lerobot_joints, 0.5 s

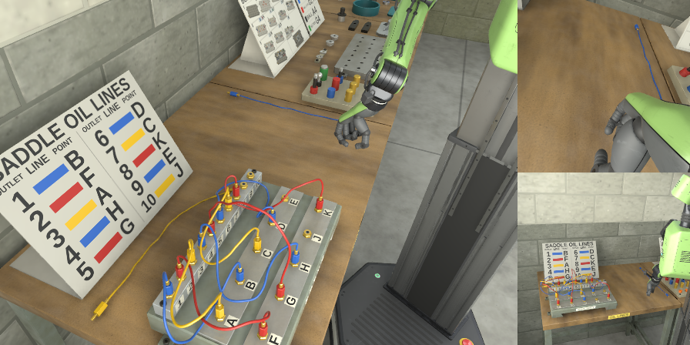R joints -60 36 133 -72 128, 120 -299 44, 15 35 -92, -4 -93 -36, 14, tips 18 26 107, 17 68 108, 6 43 74, -10 40 66. Torso joints 869. Base. Camera 906 168 706, -52 -55 -65, -75 67 3
{"j1.pos": -60.2, "j2.pos": 35.9, "j3.pos": 132.9, "j4.pos": -71.7, "j5.pos": 127.8, "grip.pos": 15, "thumb_x.pos": 17.7, "thumb_y.pos": 26.1, "thumb_z.pos": 106.6, "index_x.pos": 17.1, "index_y.pos": 67.6, "index_z.pos": 108.2, "middle_x.pos": 6.0, "middle_y.pos": 43.4, "middle_z.pos": 74.2, "ring_x.pos": -10.1, "ring_y.pos": 40.2, "ring_z.pos": 66.0, "t1.pos": 868.5, "forward.pos": 0.0, "left.pos": 0.0, "turn_left.pos": 0.0}

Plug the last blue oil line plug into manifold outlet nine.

{"j1.pos": -64.0, "j2.pos": 34.0, "j3.pos": 129.8, "j4.pos": -87.6, "j5.pos": 149.5, "grip.pos": 15, "thumb_x.pos": 17.6, "thumb_y.pos": 26.2, "thumb_z.pos": 106.6, "index_x.pos": 17.1, "index_y.pos": 67.7, "index_z.pos": 108.2, "middle_x.pos": 5.7, "middle_y.pos": 43.3, "middle_z.pos": 73.7, "ring_x.pos": -10.2, "ring_y.pos": 40.4, "ring_z.pos": 65.6, "t1.pos": 868.5, "forward.pos": 0.0, "left.pos": 0.0, "turn_left.pos": 0.0}
